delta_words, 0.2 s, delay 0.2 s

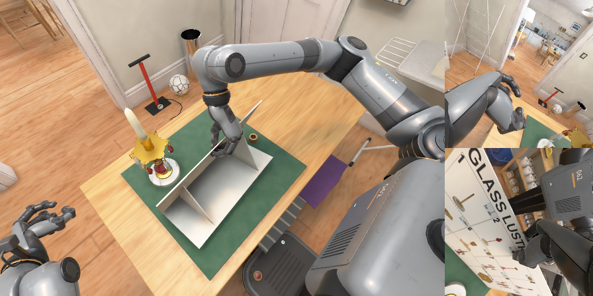R -30 491 316, -45 86 -22, 80 29 -53, 0, tips 17 40 123, 24 53 125, 6 53 123, -13 52 120. L -407 497 155, 22 50 84, 98 -15 -16, 11, tips 17 -27 107, 26 -65 109, 6 -44 75, -13 -40 67. Camera 762, -3 84 54, 100 3 0

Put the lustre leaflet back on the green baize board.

R right 24 down 14 near 22 tipaway 5 tipleft 6 open 1t504527487i498480490m500494497r500496499 L left 1 down 1 tipaway 0 open 1t500500500i499501500m500500500r500500500
